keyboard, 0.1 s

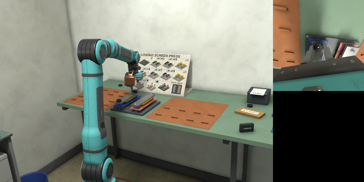R -52 607 1837, 0 100 0, 98 0 -19, 31. Base. Camera 683, -2 32 95, 100 7 0

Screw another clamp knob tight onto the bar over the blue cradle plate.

> q4 z10
